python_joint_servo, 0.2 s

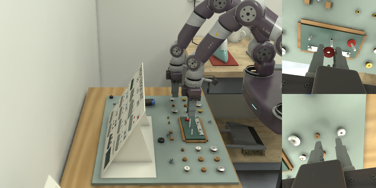R joints 7 21 35 94 1 30 -8, 430 -232 69, 0 1 -100, 0 -100 -1, 28. L joints -29 19 28 100 -1 33 31, 388 13 105, 2 1 -100, 1 -100 -1, 23. Torso joints 699. Base. Camera 604 1219 781, -1 -90 -44, -100 1 0
right.servo_j([0.119, 0.362, 0.613, 1.648, 0.017, 0.520, -0.136])
right.gripper.move(0.028)
left.servo_j([-0.499, 0.327, 0.494, 1.740, -0.026, 0.570, 0.534])
left.gripper.move(0.023)
torso.move(0.699)
base.move(0.000, 0.000, 0.000)

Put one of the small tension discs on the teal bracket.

right.servo_j([0.182, 0.408, 0.608, 1.606, -0.003, 0.516, -0.181])
left.servo_j([-0.512, 0.329, 0.488, 1.733, -0.012, 0.580, 0.537])
left.gripper.move(0.017)
